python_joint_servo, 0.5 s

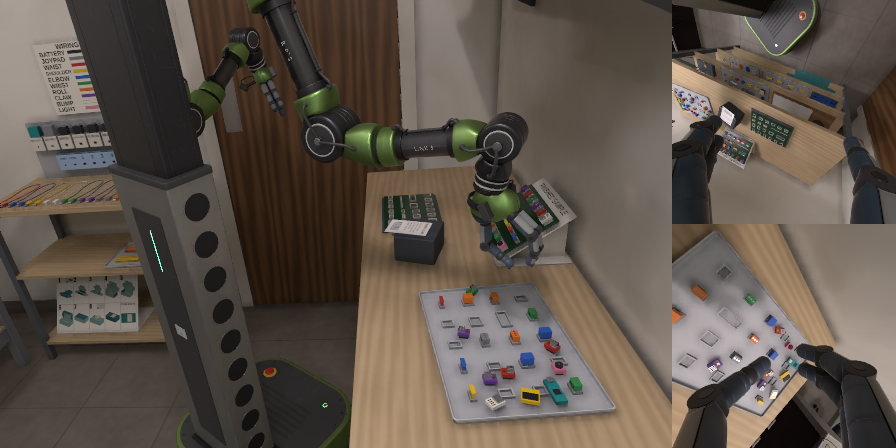R joints 79 12 86 2 -110 8, 170 -717 189, 3 -47 -88, 5 -88 47, 28, tips 0 -23 145, 12 22 147, -12 22 147. L joints 6 -3 130 0 -101 -132, 441 189 342, 0 -48 -88, 68 64 -35, 126, tips 0 75 145, 12 -74 147, -12 -74 147. Torso joints 825. Base. Camera -617 -991 679, 66 61 -44, 64 -76 -10
right.servo_j([1.383, 0.216, 1.495, 0.032, -1.917, 0.133])
right.gripper.move(0.028)
right.move_thumb(0.000, -0.023, 0.145)
right.move_index(0.012, 0.022, 0.147)
right.move_middle(-0.012, 0.022, 0.147)
left.servo_j([0.097, -0.057, 2.263, -0.004, -1.755, -2.298])
left.gripper.move(0.126)
left.move_thumb(0.000, 0.075, 0.145)
left.move_index(0.012, -0.074, 0.147)
left.move_middle(-0.012, -0.074, 0.147)
torso.move(0.825)
base.move(0.000, 0.000, 0.000)

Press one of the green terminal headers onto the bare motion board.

right.servo_j([1.370, 0.427, 1.329, 0.580, -1.954, 1.157])
right.move_thumb(0.000, -0.023, 0.146)
right.move_index(0.012, 0.023, 0.147)
right.move_middle(-0.012, 0.023, 0.147)
left.servo_j([0.098, -0.057, 2.264, -0.004, -1.755, -2.299])
